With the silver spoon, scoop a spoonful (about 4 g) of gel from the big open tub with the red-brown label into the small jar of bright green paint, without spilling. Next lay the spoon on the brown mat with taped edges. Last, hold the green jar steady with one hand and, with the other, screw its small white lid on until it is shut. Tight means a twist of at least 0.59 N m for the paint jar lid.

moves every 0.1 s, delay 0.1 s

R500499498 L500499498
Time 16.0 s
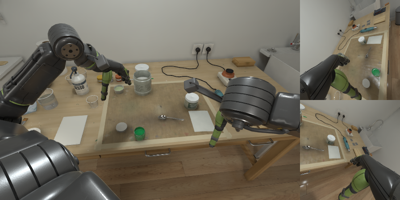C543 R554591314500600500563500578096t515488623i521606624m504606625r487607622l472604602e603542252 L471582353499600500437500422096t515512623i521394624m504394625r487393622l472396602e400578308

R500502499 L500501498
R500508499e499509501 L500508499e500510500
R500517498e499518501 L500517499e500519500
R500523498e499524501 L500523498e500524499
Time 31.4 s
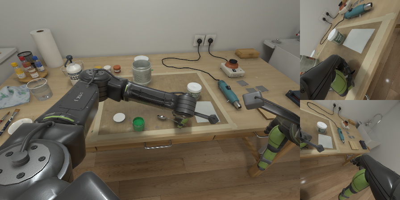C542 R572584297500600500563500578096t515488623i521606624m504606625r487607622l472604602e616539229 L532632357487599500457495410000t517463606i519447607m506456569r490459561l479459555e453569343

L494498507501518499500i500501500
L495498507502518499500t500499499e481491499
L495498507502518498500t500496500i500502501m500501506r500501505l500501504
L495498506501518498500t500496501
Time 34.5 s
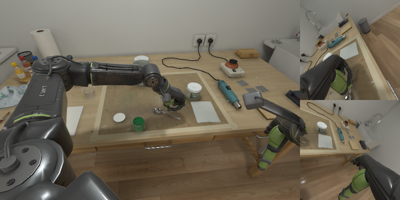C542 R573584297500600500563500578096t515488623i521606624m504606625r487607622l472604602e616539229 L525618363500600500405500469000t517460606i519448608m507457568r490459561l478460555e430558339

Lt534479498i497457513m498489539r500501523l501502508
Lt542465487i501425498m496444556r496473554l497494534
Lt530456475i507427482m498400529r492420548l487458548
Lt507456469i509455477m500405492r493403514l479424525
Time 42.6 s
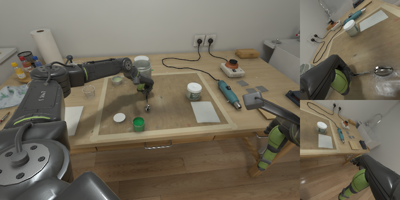C542 R573584297500600500563500578096t515488623i521606624m504606625r487607622l472604602e616539229 L493628403500600501410500456000t521456580i517453624m506457574r490460566l478461560e425563336

L491500490
L491500490
L492500491
L495500493
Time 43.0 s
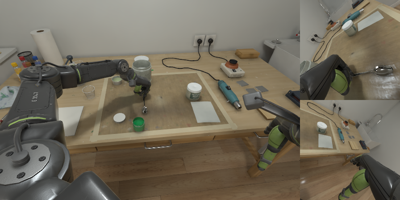C542 R573584297500600500563500578096t515488623i521606624m504606625r487607622l472604602e616539229 L489628399500600501410500456000t521456580i517453624m506457574r490460566l478461560e420562334

L497498496
L499495498499500500500
L500491499498500499500
L500488499496499497500
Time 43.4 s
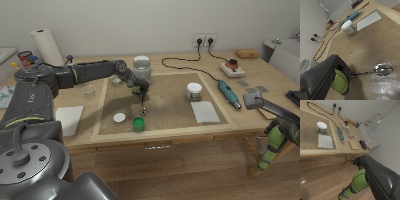C542 R573584297500600500563500578096t515488623i521606624m504606625r487607622l472604602e616540229 L488628398500600500410500456000t521456580i517452624m506457574r490460566l478461560e420561334

L499487499491499495500
L499487500487499494500
L500490500487499494500
L500493499491499496500
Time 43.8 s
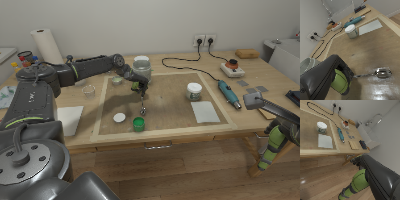C542 R573584297500600500563500578096t515488623i521606624m504606625r487607622l472604602e616539229 L488623398508599485411500455000t521456580i517452624m506457574r490460566l478461560e423562335

L500495498495499498500
hold
L500498499
hold
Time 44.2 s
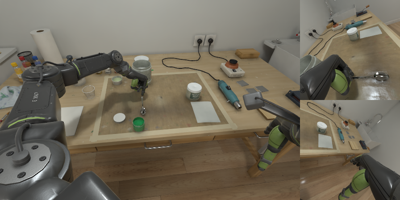C542 R573584297500600500563500578096t515488623i521606624m504606625r487607622l472604602e616539229 L488621397511597478411500454000t521456580i517452624m506457574r490460566l478461560e423562335

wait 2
Lt500500502i499497501
Lt499502518i498483504
Lt497519538i498468504
Lt496542540i499452499
